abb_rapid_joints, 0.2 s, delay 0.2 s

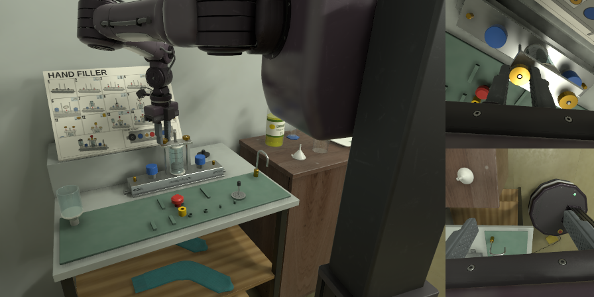R joints 152 58 -146 115 -79 26 -151, 420 -331 363, -1 0 -100, -96 -26 1, 110. L joints 89 43 -104 77 -75 2 160, 550 282 173, 0 0 -100, 59 -81 0, 25. Torso joints 841. Camera -404 382 531, 88 -28 -39, -31 -95 1
T_ROB_R: MoveAbsJ [151.7,58.4,-145.9,115.0,-79.1,25.7,-151.0], vmax, fine, tool0;
T_ROB_R: g_MoveTo 110.0;
T_ROB_L: MoveAbsJ [88.5,43.0,-104.0,76.8,-75.1,2.0,160.3], vmax, fine, tool0;
T_ROB_L: g_MoveTo 25.0;
Set_torso [841.3];

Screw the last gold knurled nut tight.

T_ROB_R: MoveAbsJ [151.6,58.3,-146.0,115.0,-79.0,25.7,-151.0], vmax, fine, tool0;
T_ROB_L: MoveAbsJ [90.0,42.5,-106.5,77.0,-73.9,3.4,137.6], vmax, fine, tool0;
T_ROB_L: g_MoveTo 19.1;
